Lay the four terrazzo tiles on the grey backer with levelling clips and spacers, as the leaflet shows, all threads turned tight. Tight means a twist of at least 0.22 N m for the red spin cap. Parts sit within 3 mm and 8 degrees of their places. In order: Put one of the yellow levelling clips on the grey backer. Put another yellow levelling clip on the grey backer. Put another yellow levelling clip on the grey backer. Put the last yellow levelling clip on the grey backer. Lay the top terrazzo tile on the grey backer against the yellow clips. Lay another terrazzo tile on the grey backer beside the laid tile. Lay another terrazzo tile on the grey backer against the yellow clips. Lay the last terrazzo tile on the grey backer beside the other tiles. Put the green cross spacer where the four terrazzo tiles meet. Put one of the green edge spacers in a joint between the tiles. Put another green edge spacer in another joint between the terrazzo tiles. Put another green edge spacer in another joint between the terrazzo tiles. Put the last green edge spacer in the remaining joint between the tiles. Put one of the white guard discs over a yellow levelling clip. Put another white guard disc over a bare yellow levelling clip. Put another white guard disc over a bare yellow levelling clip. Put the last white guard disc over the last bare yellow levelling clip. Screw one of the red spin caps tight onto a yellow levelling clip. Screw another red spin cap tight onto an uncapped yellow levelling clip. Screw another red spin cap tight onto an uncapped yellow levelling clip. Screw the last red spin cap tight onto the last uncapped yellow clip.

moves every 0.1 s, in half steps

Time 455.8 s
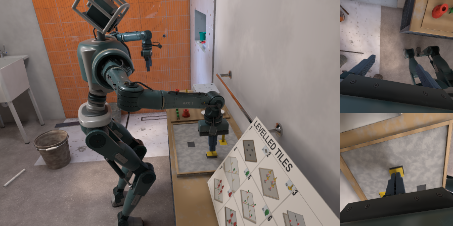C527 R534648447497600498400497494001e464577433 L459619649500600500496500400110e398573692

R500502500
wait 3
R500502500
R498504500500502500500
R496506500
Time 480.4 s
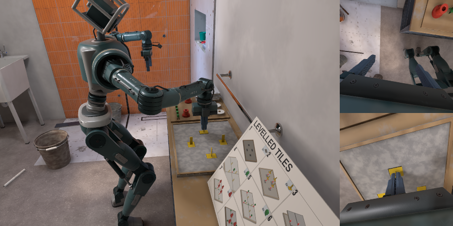C527 R532650492497600498600503506001e479585442 L459619649500600500496500400110e398573692

hold
hold
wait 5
R500498500
hold
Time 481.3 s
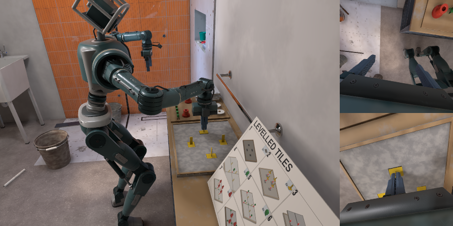C527 R532650492497600498600503506001e479585442 L459619649500600500496500400110e398574692

R498498500
hold
hold
R500502500
R500506500
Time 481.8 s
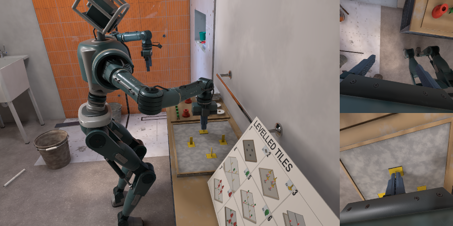C527 R531650492497600498600503506001e479585442 L459619649500600500496500400110e398574692

R500508500
R500510502
hold
R500500500
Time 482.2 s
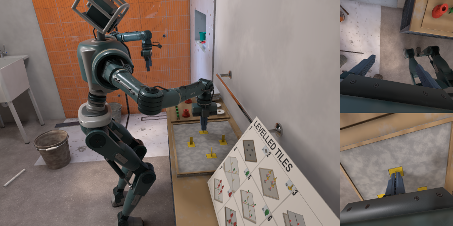C527 R531651492497600498600503506001e479586442 L459619649500600500496500400110e398574692

hold
hold
hold
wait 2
R500500500500500500513
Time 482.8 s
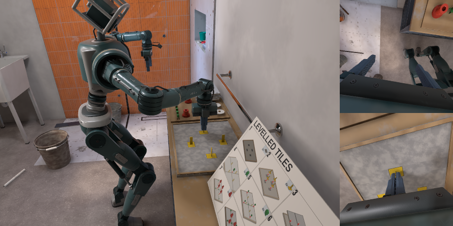C527 R531651492497600498600503506002e479586442 L459619649500600500496500400110e398574692

hold
hold
hold
R500498500
R500484500
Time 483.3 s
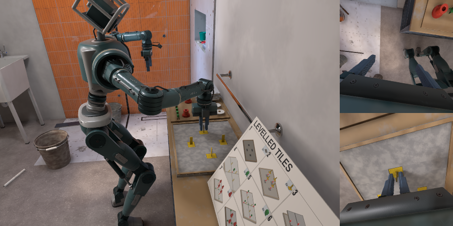C527 R531651492497600498600503506014e479586442 L459619649500600500496500400110e398574692

R500464500500500500496
R497446508
R493438520
R489450549500496500500
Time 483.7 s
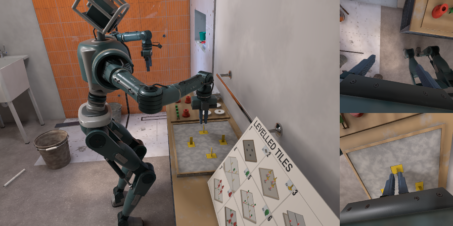C527 R531641494497600498600503506010e479584442 L459619649500600500496500400110e398574692

R483474575500492500500 L502500500
R484492597500492502500 L518504495500498500500
R489498609500492502500 L537508490498494498500
R499502612500492500500 L565516482496490496500
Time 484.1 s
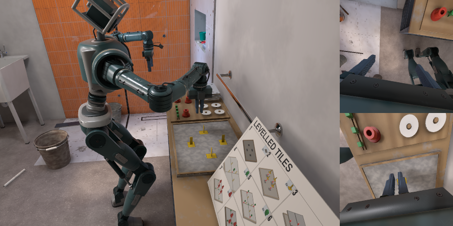C527 R528637513497600498599504511010e489587451 L462620648500600499498499400110e402574692

R505502612500492500500e563518580 L587522475496488494500
R511502614500492500500e559512584 L602524470496486494500
R515500613502492500500e556506593 L610526467496484492500
R515500613502492500500 L612526467496484492500
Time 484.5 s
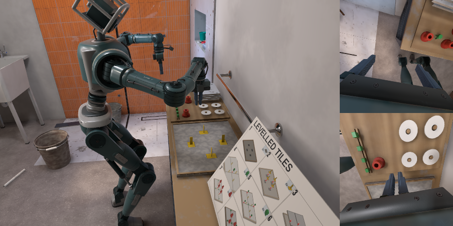C527 R530638536497600498598503517010e502590469 L482625642504600496508496400110e420575689

R515500611500492500500 L612526467496484492500
R517502611500490500500 L612524469496484492500
R521502611502490500500 L612526469495484490500e582508459
R527500609502492500500 L610526469495484490500
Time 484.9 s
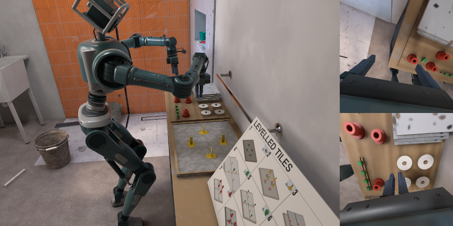C527 R534638560497600497597504523010e510591491 L505630635509599494519493402110e439578682

R533500606502492500500 L612524469496484492500
R538500598500492498500 L608524469496484492500
R540502588500492498500 L602522472496484492500
R532504566 L581518477496488492500
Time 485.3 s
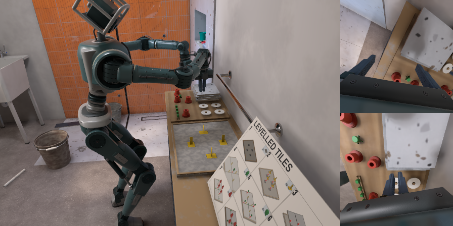C527 R542638580497600497596504529010e511589515 L528636629515599493529489405110e454581670

R523506543 L559512484498492494500
R513508519502498498500 L536506492
R506508508 L522502495500496498500
R502506500 L510502497500498498500
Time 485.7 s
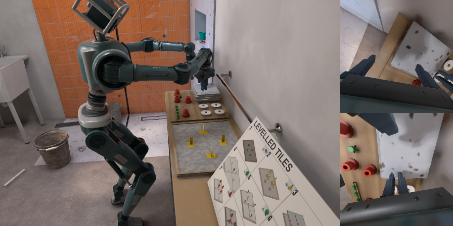C527 R545640586498600498595503531010e510588522 L537638626517598492533487407110e460582664

hold
hold
hold
B500502498
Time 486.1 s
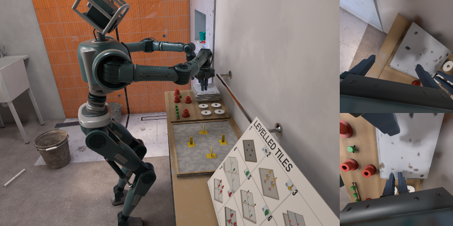C527 R545640586498600498595503531010e510589522 L537638626518598492533487407110e460583664

B500507491
B500514480
B500522469
B501528461
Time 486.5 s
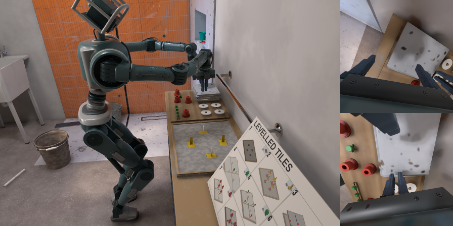C527 R545640583498600498597503524010e506589522 L539638624517598491527487405110e464582666

B501532457
L500500502 B501533455
B501531457
B501527462
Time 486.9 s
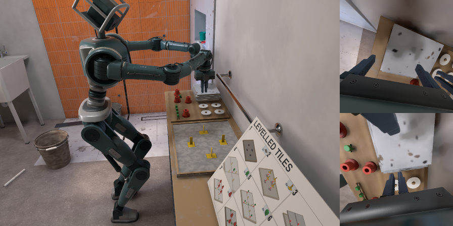C527 R544640579498600498599503512010e498589522 L544638619516598489515487402110e474582671

B501522470
B500515479
B500507490
hold
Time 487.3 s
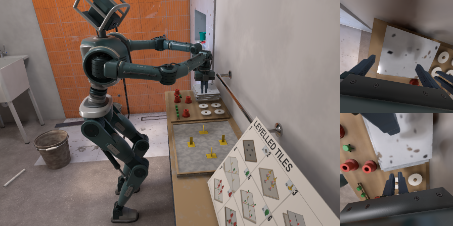C527 R543640577497600498600503506010e493589523 L545638617515598488509486401110e479582673

hold
hold
hold
hold
R516508503500500500540 L515506502
